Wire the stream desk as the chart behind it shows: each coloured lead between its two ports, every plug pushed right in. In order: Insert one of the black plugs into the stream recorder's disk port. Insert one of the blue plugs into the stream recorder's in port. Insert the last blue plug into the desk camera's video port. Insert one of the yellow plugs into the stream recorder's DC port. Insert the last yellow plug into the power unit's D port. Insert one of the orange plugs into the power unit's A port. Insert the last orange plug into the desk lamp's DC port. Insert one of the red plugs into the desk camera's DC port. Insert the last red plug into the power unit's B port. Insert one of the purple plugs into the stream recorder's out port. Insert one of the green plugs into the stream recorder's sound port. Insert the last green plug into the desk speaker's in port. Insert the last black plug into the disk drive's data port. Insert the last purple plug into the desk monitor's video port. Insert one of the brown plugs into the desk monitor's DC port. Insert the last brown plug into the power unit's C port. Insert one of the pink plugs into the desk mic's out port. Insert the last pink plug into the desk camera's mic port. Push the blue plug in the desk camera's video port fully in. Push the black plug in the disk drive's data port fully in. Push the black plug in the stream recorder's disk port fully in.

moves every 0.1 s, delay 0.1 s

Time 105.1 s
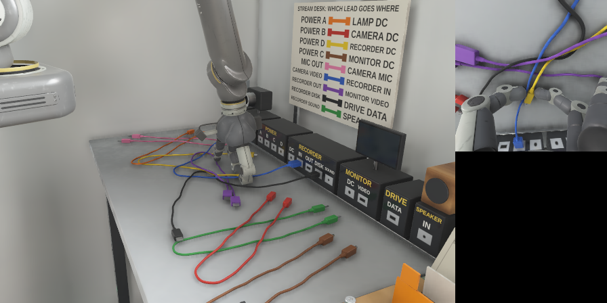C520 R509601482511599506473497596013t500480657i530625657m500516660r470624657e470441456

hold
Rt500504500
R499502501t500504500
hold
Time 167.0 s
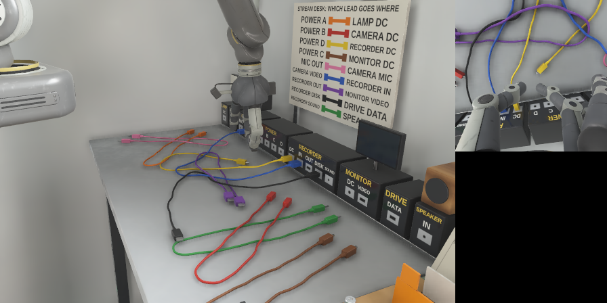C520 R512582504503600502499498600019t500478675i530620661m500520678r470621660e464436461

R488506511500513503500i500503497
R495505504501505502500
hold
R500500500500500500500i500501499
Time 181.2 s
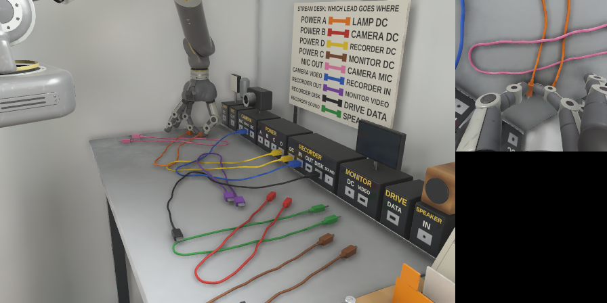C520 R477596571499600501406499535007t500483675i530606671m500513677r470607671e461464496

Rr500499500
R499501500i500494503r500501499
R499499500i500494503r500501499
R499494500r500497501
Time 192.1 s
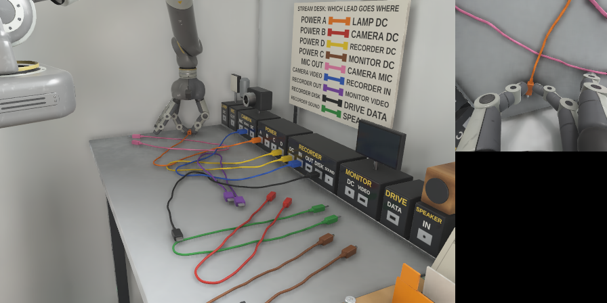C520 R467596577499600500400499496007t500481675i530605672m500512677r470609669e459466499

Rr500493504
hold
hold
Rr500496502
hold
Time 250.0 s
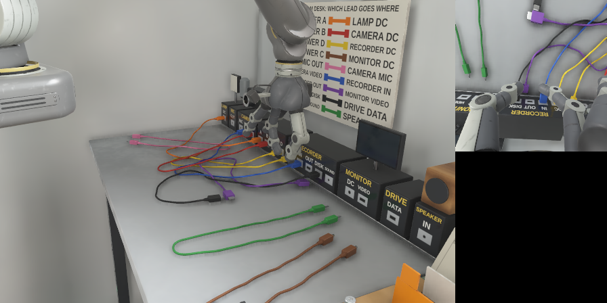C520 R533577469499600501455499589028t500473676i530624657m500525678r470625657e474442426

R500510501501491501500t500502499m500497499
R501515500501487500500t500506498i500497503m500491497r500498502
R501517500501485500500t500505500i500501500m500495500r500499500
R501517500501487500500t500504501m500497501
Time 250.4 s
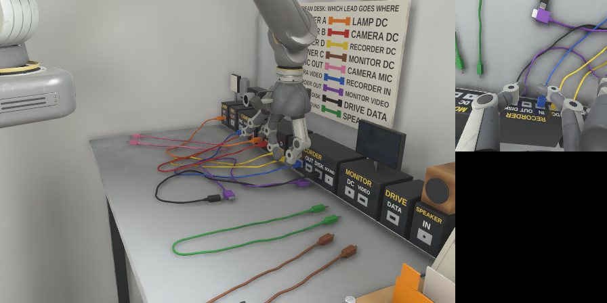C520 R533583469498600502442497581018t500477675i530623658m500518677r470624658e477447424

R501516500501492500500m500498502r500501499
R501514499t500504500m500497500
R500512499t500504498i500500499m500493497r500504497
R501508499500500500500t500503500i500501499m500498500r500504496
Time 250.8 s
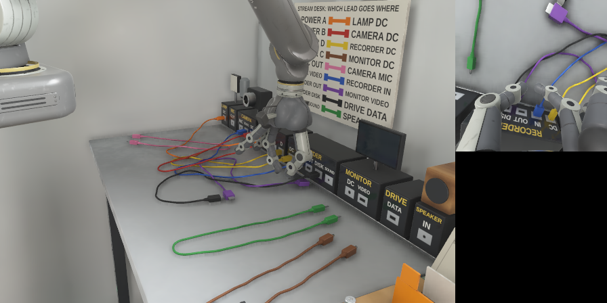C520 R533589469497600503434496575012t500481676i530624658m500516678r470621660e479450424

R501506498t500501500i500502498m500498500
R502504496i500503497m500501501r500502498
R503502496t500498500i500504496m500503500
R502503497t500497500i500504496m500505500
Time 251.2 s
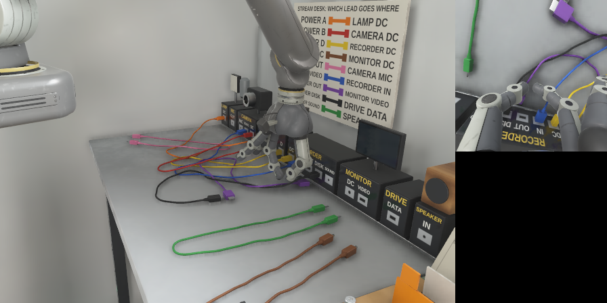C520 R534592468497600503434496575006t500483675i530621660m500513678r470625657e481453423

R501505498i500503497
R501506499t500497501
R500506500t500497501
R499505500
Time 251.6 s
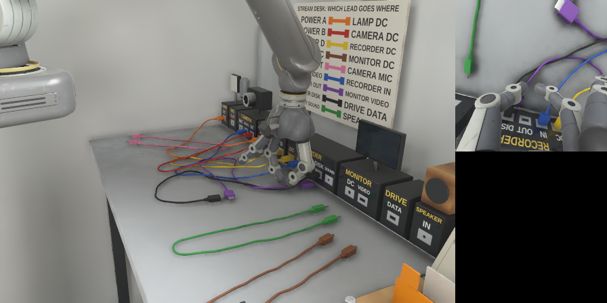C520 R535594467497600503434496575012t500481675i530621661m500517678r470625657e481454423

R499504500i500503497
hold
Rt500498500
Ri500503497
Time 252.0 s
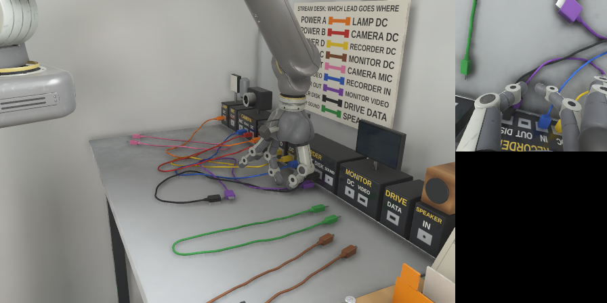C520 R534595467497600503434496575014t500480676i530619662m500517678r470625657e482455424

Ri500503497
Ri500506495
Ri500507494
R500501500t500499501
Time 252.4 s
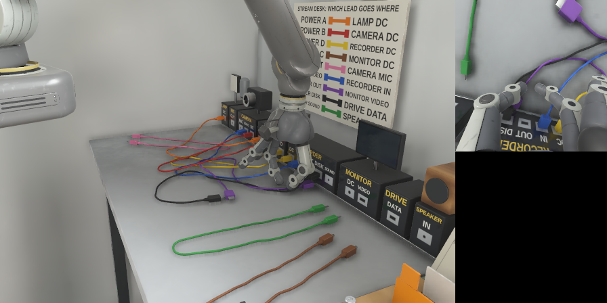C520 R534595467497600503434496575015t500480676i530619662m500517678r470625657e482455424

R500502499
R501502499
R501503499
R501503499
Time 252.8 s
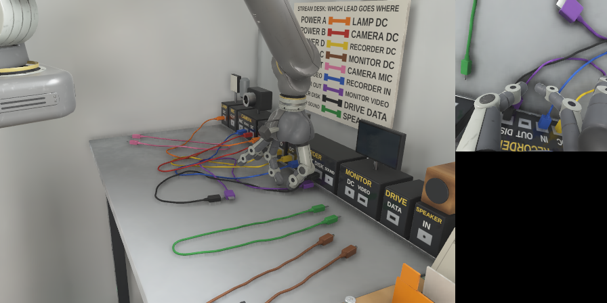C520 R535595467498600503434496575013t500481675i530625657m500518678r470625657e482455424

R500503499t500502501m500497500
R500503499t500504501m500496501
Rm500496500
Rt500504500m500495500
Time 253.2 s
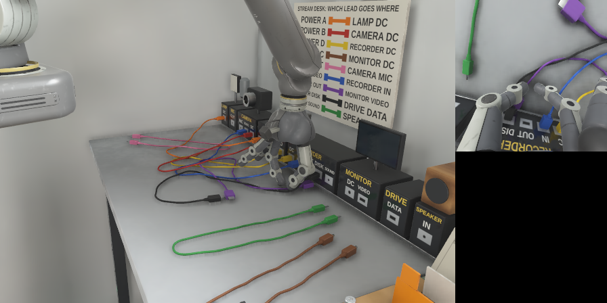C520 R535595466498600502434497575007t500484676i530625657m500515678r470625657e482455423

Rt500505500m500494500
Rt500505500
Rm500495500
Rt500504501m500494500
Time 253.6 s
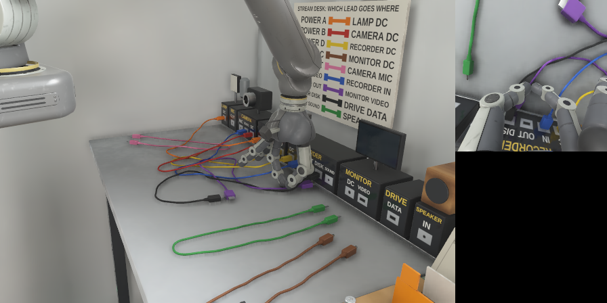C520 R535595466498600502434497575000t500489676i530625657m500510679r470625657e482455423

Rt500504500m500494499
Rt500505500m500493499
Rt500502499m500496498
Rt500506497i500499501m500489495r500497502
Rt500511495i500495504m500482491r500493506
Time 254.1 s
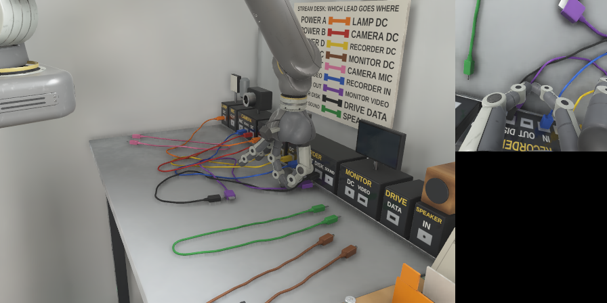C520 R535595466498600502434497575000t500489677i530625657m500509680r470625657e482455423

Rt500514494i500491508m500478489r500493506
Rr500492506
Ri500492506m500479490r500492506
Ri500492506r500492506
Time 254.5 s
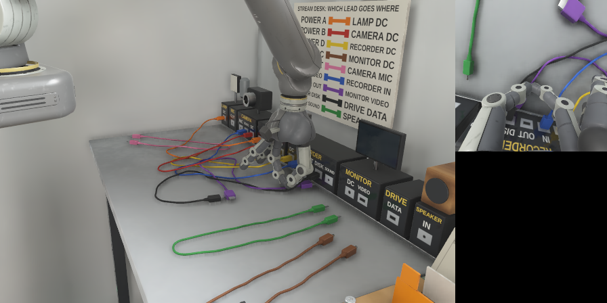C520 R535595466498600502434497575000t500490676i530616665m500508679r470615664e482455423

Ri500492506r500492505
Ri500492505r500492505
Ri500495503r500492505
R498502502i500498501r500492505
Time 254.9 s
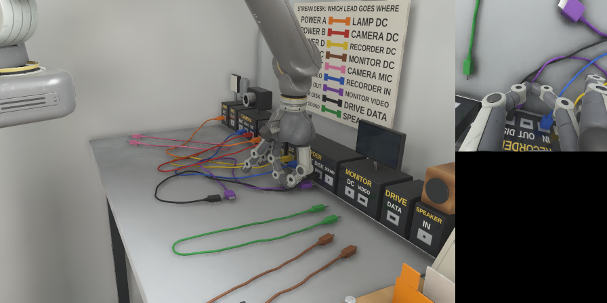C520 R535595466498600502434497575000t500490676i530606671m500508679r470606670e482455423

R497501502i500497502r500492505
R495500502i500496502r500493504
R493498503
R493496503i500498501
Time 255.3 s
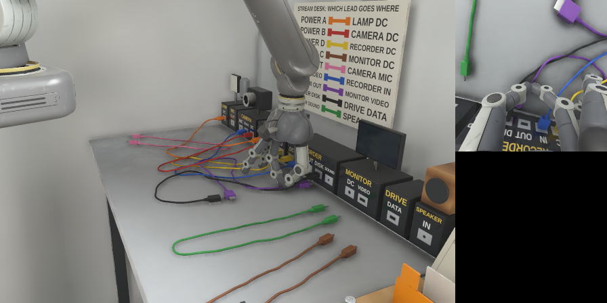C520 R533595467497600503434496575000t500491676i530603673m500508679r470599675e482455424

R493495503i500497501
R494496502i500497501r500499500
R496497501r500499500
R498498501i500496502r500499500
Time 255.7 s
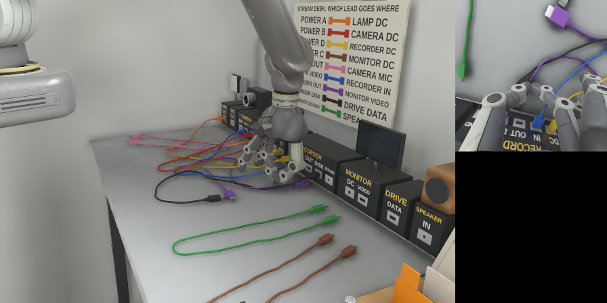C520 R530593468497600503434496575000t500491676i530599674m500508679r470597676e480452424

Ri500496502r500498501
hold
hold
Rr500499500
Ri500499500
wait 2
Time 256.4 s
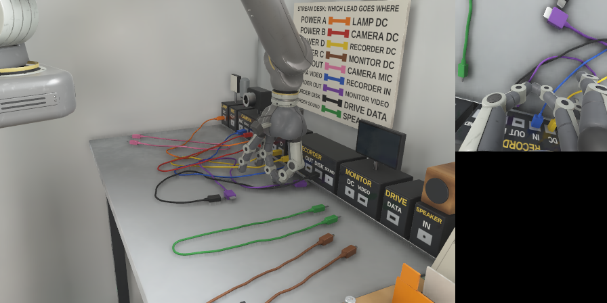C520 R530593468497600503434496575000t500491676i530594676m500508679r470595676e480452424

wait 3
R500497500
R499492500t500510495i500505498m500482491r500505498
R498483499500501500500t500499498i500516492m500496496r500516492
R497476497500503500500t500498500i500526484m500500499r500522487
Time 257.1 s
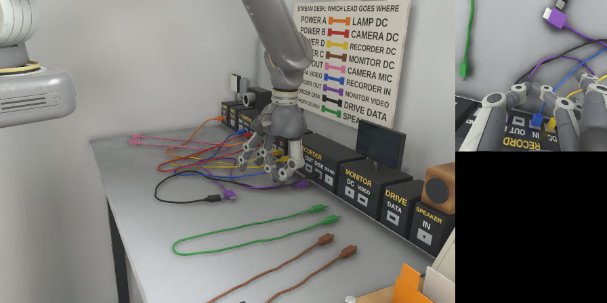C520 R530591468497600503434496575000t500490676i530597675m500508679r470597675e478449423

R493472494499506499500t500489500m500511499r500518488
R489472491499508499500t500496500i500515489m500504500r500515489e481475495
R490477493499507500500t500489500i500509493m500511500r500511491e484481494
R493485495499506500500t500484500m500516500
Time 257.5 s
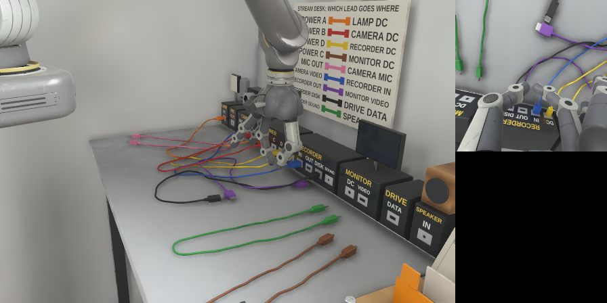C520 R526578465499600502441498581007t500484676i530622660m500514678r470619661e471439421

R497493498t500482500m500518500
Rm500514500
hold
hold
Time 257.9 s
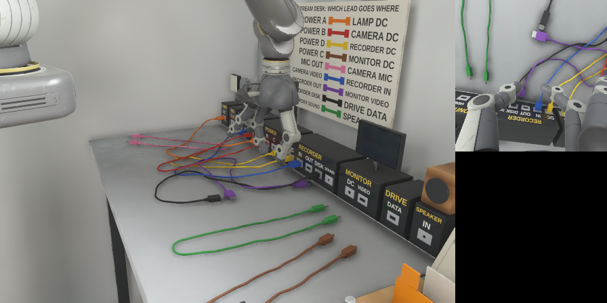C520 R525576464499600501444498583038t500468676i530623658m500530678r470624657e469437421

Rt500498500
Rt500491503m500509502
Rt500472506m500527505
Rt500454503m500540503
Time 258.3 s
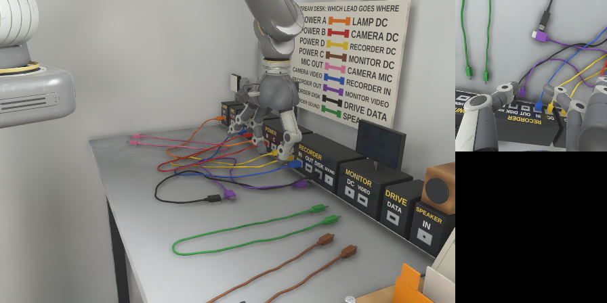C520 R525576464499600501444498583060t500458678i530623658m500542681r470624657e469437422

Rt500451498m500548498
Rt500466496m500535495
hold
Rt500490497
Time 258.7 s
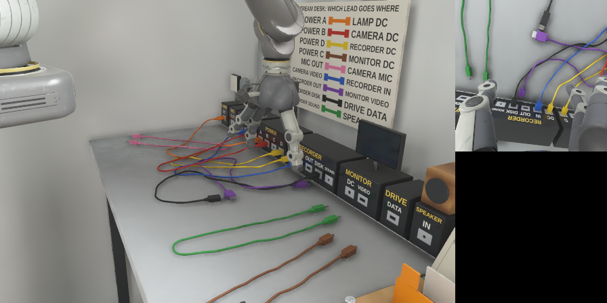C520 R525576464499600501444498583150t500414678i530623658m500587679r470624657e469437422

Rt500493497
Rt500501499m500496500
R501503501t500511499m500488500
R503507502501501499500m500488500
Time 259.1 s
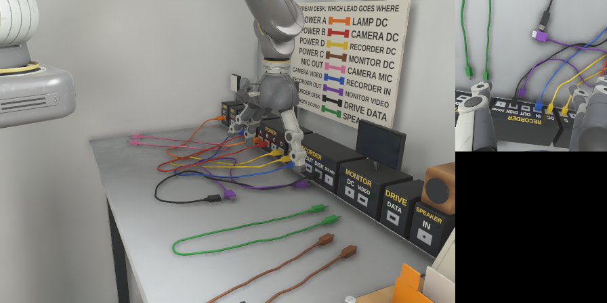C520 R525576465499600501444498583150t500412677i530623658m500585679r470624657e470438422

R506513504502501498500t500510499m500489499
R509517505502501498500t500508499m500489499
R509519506502502498500t500507500m500489500
R509518506502502497500t500507500m500488500
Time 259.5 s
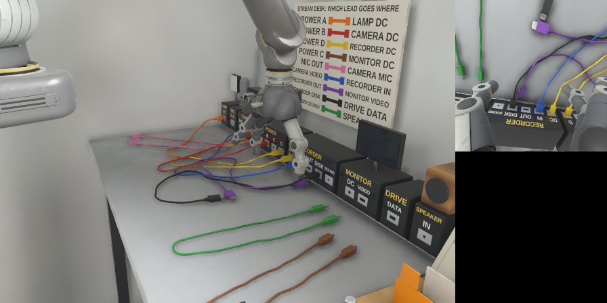C520 R529582466501600504446497584126t500423676i530623658m500572678r470624657e473441422

R506514504t500507500m500487500
R504508503501501498500t500507500m500488500
R502504501t500508499m500488500
Rt500508499m500488500
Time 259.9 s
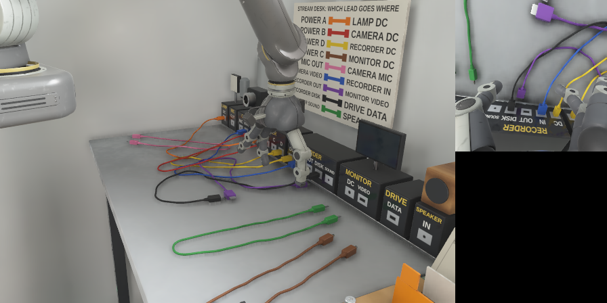C520 R531588468504600506448497585104t500430676i530623658m500558678r470624657e476445424

Rt500509500m500488496
Rt500509500m500488491
Rt500510500m500487484
Rt500510500m500488486
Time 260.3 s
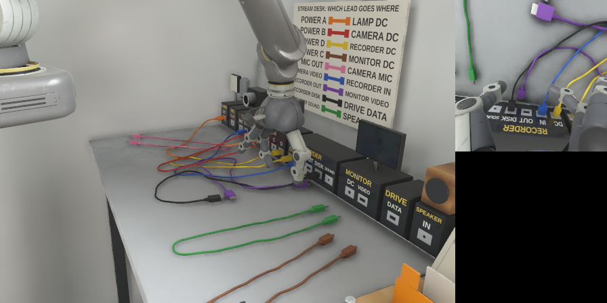C520 R531588468505600506448498585075t500441676i530623658m500540669r470624657e476445424

Rt500510500m500489491
Rt500511495m500490496
Rt500512490m500494499
Rt500512485m500494499
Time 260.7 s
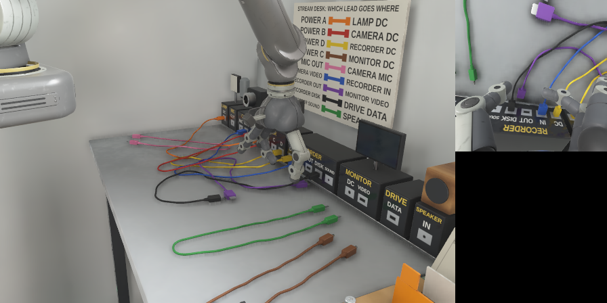C520 R531588468505600506448498585050t500454672i530623658m500527660r470624657e476445424

Rt500513486m500496500
Rt500511490
Rt500508495
Rt500506499
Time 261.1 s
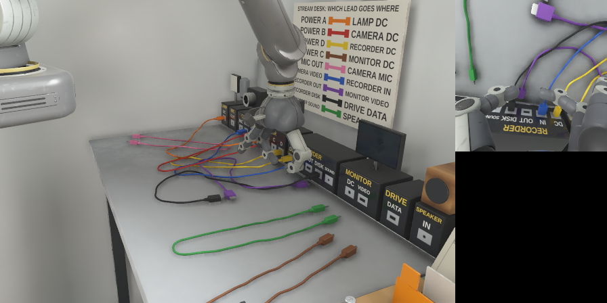C520 R531588468505600506448498585032t500468657i530623658m500524660r470624657e476445424

Rt500505501
Rt500504501
Rt500504500i500500499m500497499r500498502
R501502500t500507500i500501499m500495500r500501500
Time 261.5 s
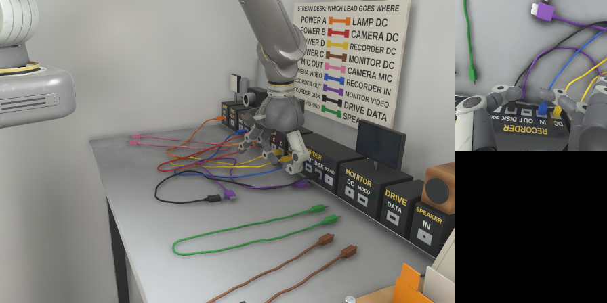C520 R531588468505600506448498585027t500473658i530623659m500523660r470624657e476445424

R501505500t500511500
R502509500499500501500m500496501
R502511500t500503500m500495500
R501512500t500502500m500495500r500501499
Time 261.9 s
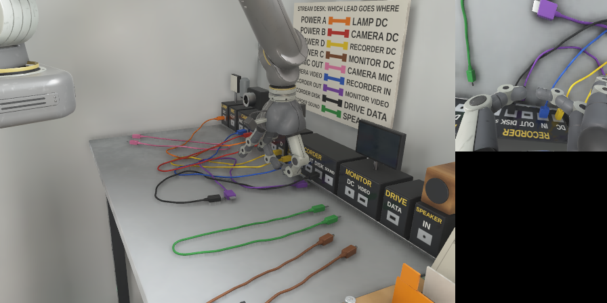C520 R532591468503600505448498585013t500482658i530622659m500518660r470623658e478448425

R501511500499499500500t500497499m500499499
R501510499t500502498i500501499m500496498r500500499
R501509499500500500500t500502500i500502498m500499500r500502498
R501508499t500502499m500496499r500501499
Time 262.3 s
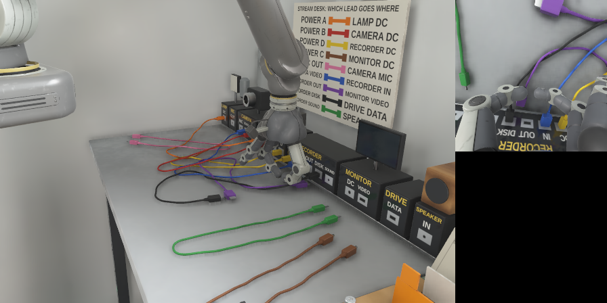C520 R532596468503600504447498585010t500481657i530622660m500515659r470622660e480451426

R501508499t500504498i500499501m500493497r500499500
R501506498t500499500i500503497m500501500r500504497
R501504496t500501501i500504496m500502501
R501504497t500500502
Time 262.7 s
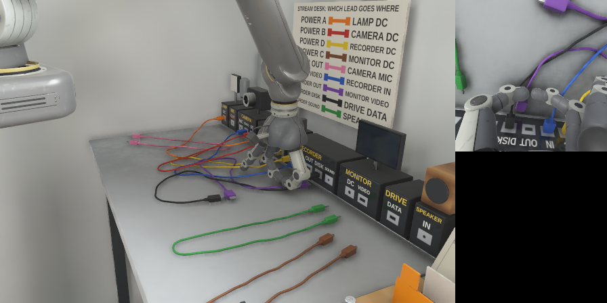C520 R533599467503600504447498585005t500484657i530621660m500512659r470621661e481453425

R500505499i500505496
R500505500i500503497m500501501
R500504500i500504496r500502498
Ri500501499
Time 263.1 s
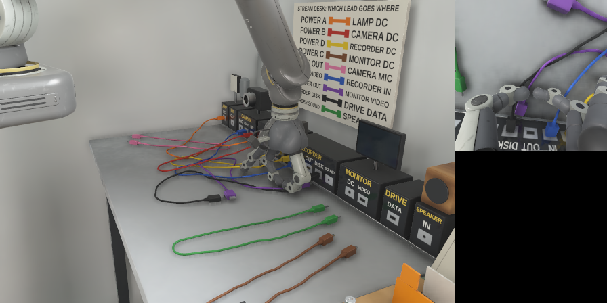C520 R533600466504600504447498585006t500485657i530624658m500514660r470623658e482454425

R499503500t500498502
Rt500503501m500496500
Rm500495500r500502498
Rt500504501m500495500
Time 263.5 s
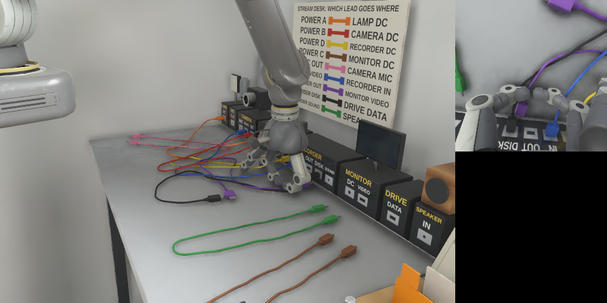C520 R533600466504600504447498585001t500487657i530625657m500511660r470623659e482454426

Rt500503501m500495500
Rt500503501m500495500
Rt500503501m500495500
Rt500503501m500494499
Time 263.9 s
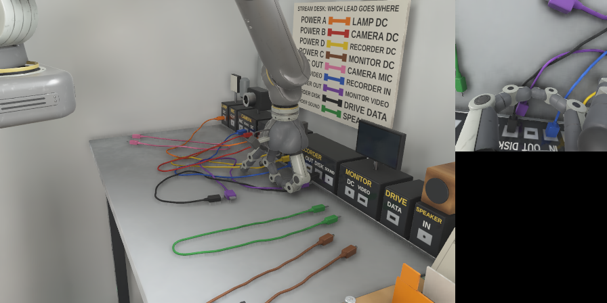C520 R533600466504600504447498585000t500489657i530625657m500508661r470622659e482454426

Rt500501500i500499501m500495497r500502498
Rt500504498i500494505m500490494r500498502
Rt500507496i500493506m500486491r500494505
Ri500493506r500491507
Ri500492506r500491507
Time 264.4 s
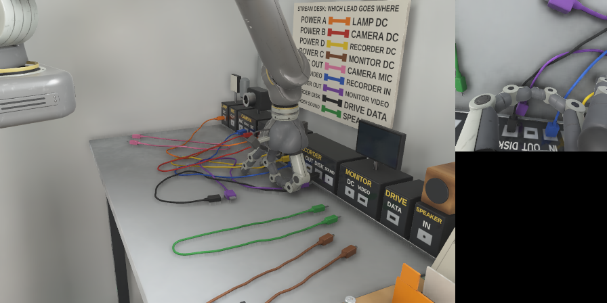C520 R533600466504600504447498585000t500489657i530620661m500507661r470620661e482454426

Ri500492506r500493505
Ri500492506r500496503
Ri500492505r500496503
Ri500492505
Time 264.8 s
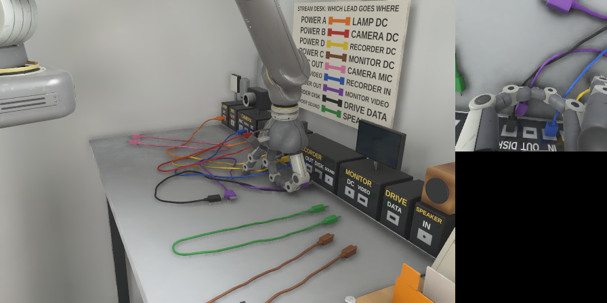C520 R533600467503600505447498585000t500489658i530615665m500507661r470611668e482454425

R500503499i500492505
R500501499i500492505
R499498499i500492505
R498495499i500492505
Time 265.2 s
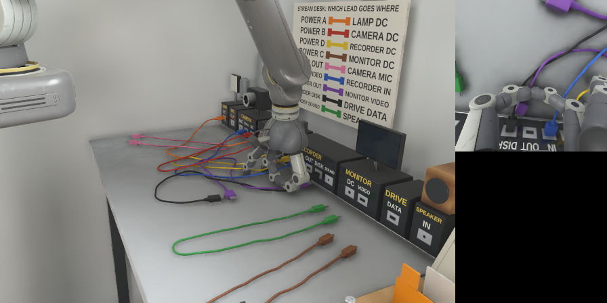C520 R533600467503600505447497585000t500489658i530612667m500507661r470610669e481454425

R495492498i500492505
R492491497i500492505
R490491497i500492505
R490489497i500493503
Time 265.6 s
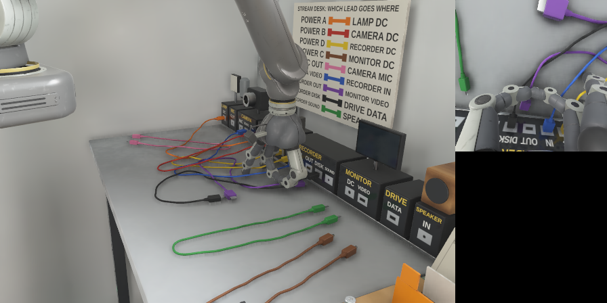C520 R530596466503600504447498585000t500489658i530603673m500507661r470609670e479450425

R491487497i500496502
R492485497
R494487497i500497501
R496490498i500497501
